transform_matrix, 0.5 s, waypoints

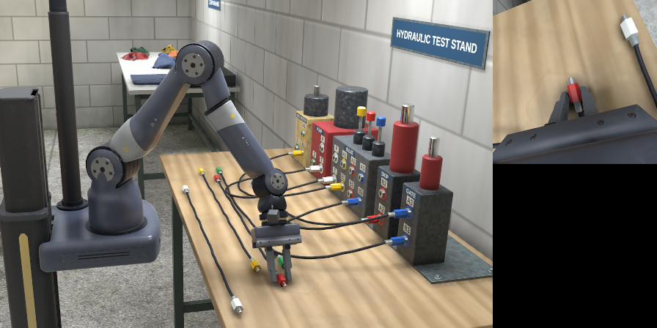R 430 -314 15, 1 -50 -87, -100 -2 0, 25. Base. Camera 50 -1508 694, 23 93 -30, 97 -23 2
matrix: 0.016 -1.000 0.010 0.430 -0.865 -0.019 -0.501 -0.314 0.502 0.000 -0.865 0.015; gripper: 0.025
base: 0.000 0.000 0.000

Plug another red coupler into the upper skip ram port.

matrix: 0.016 -1.000 0.009 0.431 -0.865 -0.019 -0.501 -0.315 0.501 0.000 -0.865 0.022; gripper: 0.000
